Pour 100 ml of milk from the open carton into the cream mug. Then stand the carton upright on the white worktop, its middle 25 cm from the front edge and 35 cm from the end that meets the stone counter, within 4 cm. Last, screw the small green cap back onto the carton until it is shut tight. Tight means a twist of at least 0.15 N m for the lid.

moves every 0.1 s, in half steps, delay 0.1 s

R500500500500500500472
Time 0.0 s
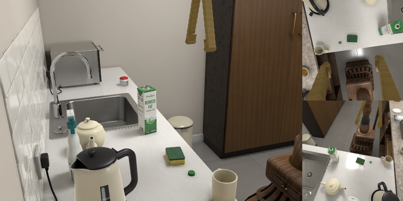C520 R542551529500600500471500596140

R498504506
R496512514501502503500
R491526527504504510500
R487540542507506520500
R482554559509506530500
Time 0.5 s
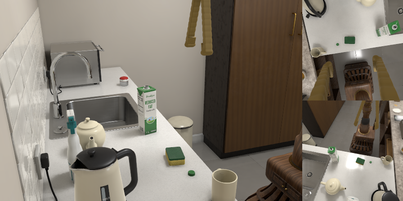C520 R541556534495600502473497596123

R473568573511504541500
R470574581511500550500
R471574583509496556500
R473570580507492555500
R475566574506488552500
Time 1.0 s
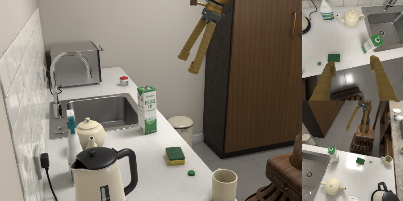C520 R533575554456589509479480595112

R478562569505486550500
R479560565500484546500
R479560565498484540500
R484548549498488530500
R494526524498492514500
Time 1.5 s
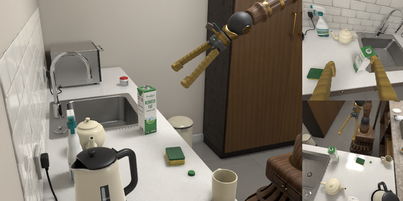C520 R527592572424565501476470592112

R497510512498496506500
R497506512498498504500
R498508510498498504500
R498508510498498504500
R495508511
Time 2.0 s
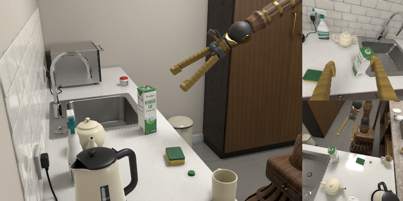C520 R526596575420560497474471592112

R495506511498498504500
R494504515500498504500
R494504515500498504500
R495508511498498504500
R500510506497498503500
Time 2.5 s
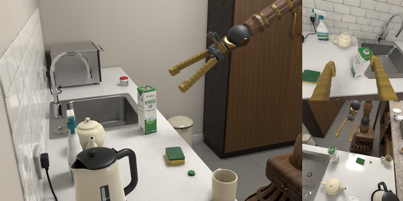C520 R524598578418557495474470592112

R500510504497496501500
R500508506497496501500
R499506508
R499504508497498501500
hold
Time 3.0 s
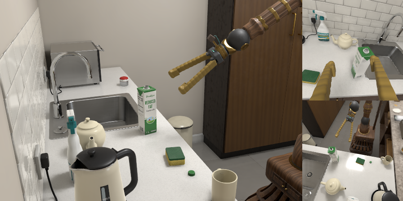C520 R524600579417555492473471592112

hold
hold
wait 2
R497504503500498500482
R492508508497496501500
R486518512493496501500
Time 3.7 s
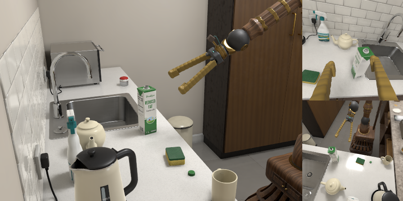C520 R524601580417554491472472592112

R482526516490494502500
R477536525487490505500
R471544529484488506500
R467548532482488506500
R466552534482486506500
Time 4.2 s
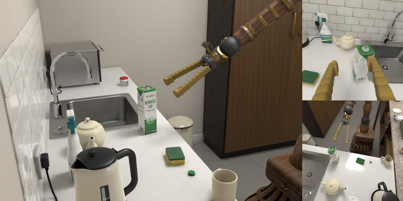C520 R518609585416550479465481592094

R466554534482486507500
R466552534482488507500
R466552534482488507500
R463552530482488506500
R457546514485490505500
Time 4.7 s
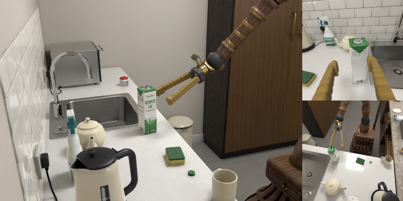C520 R509623594417540460454494589094

R451540497490492504500
R445534481
R443528472
R444522468
R449520468
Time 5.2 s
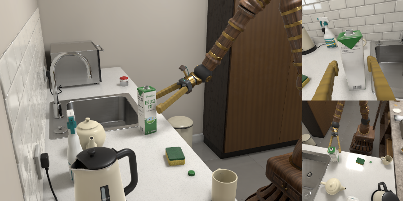C520 R495634593419535452449500586094

R456520475
R465514481
R478510486
R487504490
hold
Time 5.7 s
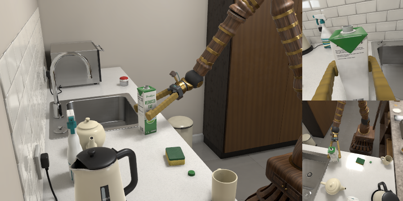C520 R484639586419535452449500586094

hold
R499498502
hold
R500500500
hold
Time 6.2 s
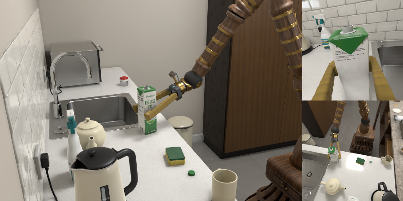C520 R483639586419535453449500586094

hold
R502498501
R503498503
R504498506500502500500
R506498507
R506498507
